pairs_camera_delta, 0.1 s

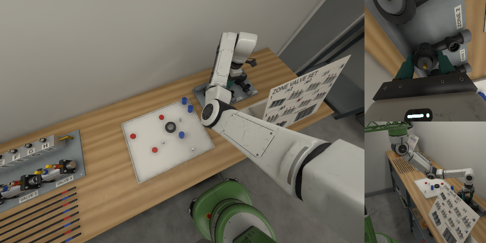R 252 -227 699, 0 38 93, 20 91 -37, 58. Base. Head -28 68. Camera 630, 0 -37 -93

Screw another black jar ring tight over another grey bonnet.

position x=+0 y=+0 z=+1 rotation rx=+0.0 ry=+10.5 rz=+26.0 grip=-6 | base forward=+0 left=+0 turn_left=+0.0 | head pan=+0.0 tilt=-0.1
